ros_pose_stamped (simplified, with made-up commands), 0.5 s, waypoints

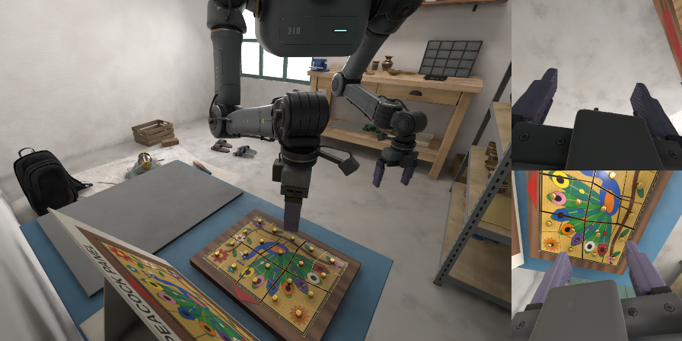R 464 -145 172, 0 0 -100, -93 36 -1, 69. L 201 275 53, 0 0 -100, 0 -100 0, 94. Base. Camera 845 -269 496, -86 10 -49, 12 99 0
right_pose: {position: {x: 0.4635, y: -0.1448, z: 0.1723}, orientation: {x: -0.564, y: 0.826, z: -0.003, w: 0.000}}
right_gripper: {position: 0.0689}
left_pose: {position: {x: 0.2007, y: 0.2751, z: 0.0526}, orientation: {x: 1.000, y: 0.000, z: 0.000, w: 0.000}}
left_gripper: {position: 0.0940}
base: {forward: 0.0000, left: 0.0000, turn_left: 0.000}

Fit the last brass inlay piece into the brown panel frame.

right_pose: {position: {x: 0.4690, y: -0.1401, z: 0.1838}, orientation: {x: -0.564, y: 0.826, z: -0.001, w: -0.003}}
right_gripper: {position: 0.0936}
left_pose: {position: {x: 0.1998, y: 0.2756, z: 0.0525}, orientation: {x: 1.000, y: 0.000, z: 0.000, w: 0.000}}
